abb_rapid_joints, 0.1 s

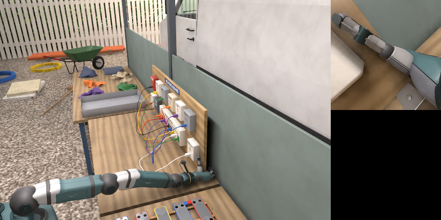R joints 14 90 23 -14 84, 953 -182 28, 90 40 -20, 40 -92 -2, 29, tips 122 2 32, 21 46 119, 5 46 118. Torso joints 499. Base. Camera 7 -1052 964, 55 73 -40, 79 -61 -4
MoveAbsJ [13.7,90.3,23.0,-13.5,84.0], vmax, fine, tool0;
g_MoveTo 28.5;
Set_thumb [122.4,2.2,31.9];
Set_index [20.6,45.7,119.1];
Set_middle [5.2,45.8,118.0];
Set_torso [498.6];
Set_base [0.0,0.0,0.0];

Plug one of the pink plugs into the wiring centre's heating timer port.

MoveAbsJ [13.8,89.6,24.6,-14.2,84.0], vmax, fine, tool0;
g_MoveTo 28.7;
Set_thumb [122.2,0.6,31.0];
Set_middle [5.5,46.2,118.7];
